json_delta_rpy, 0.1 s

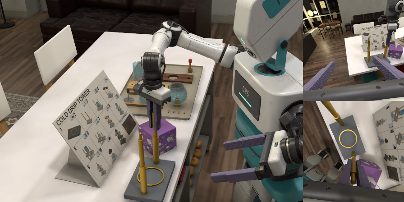R 444 -110 198, 0 0 -100, 53 -85 0, 16. L 356 319 349, 74 -52 -42, -58 -82 0, 128. Base. Camera 707 1114 1055, -17 -84 -52, -97 23 -4

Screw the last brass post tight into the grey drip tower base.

{"right": {"position": {"x": 0.0, "y": -0.5, "z": -0.1}, "rotation": {"roll": 0.0, "pitch": 0.0, "yaw": -11.2}, "grip": 0.00}}
